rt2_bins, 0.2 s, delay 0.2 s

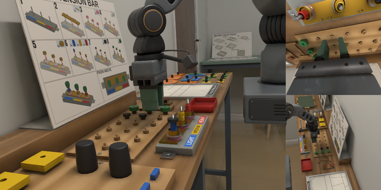R 384 323 61, -1 0 -100, 2 100 0, 30. Camera 182 906 202, 36 -91 -19, -93 -35 -8

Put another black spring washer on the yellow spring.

0 139 114 125 128 128 128 174
